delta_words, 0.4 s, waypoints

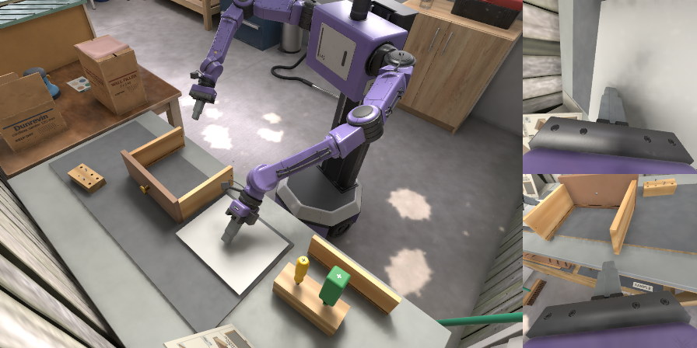R -234 766 1004, -27 57 -78, -94 0 33, 0. L -71 814 481, -48 71 -52, 47 71 53, 0. Base. Camera 1624, 3 74 67, 100 -4 0

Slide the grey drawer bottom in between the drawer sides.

R right 0 L right 4 down 18 away 4 tipaway 0 open 1 B500500500
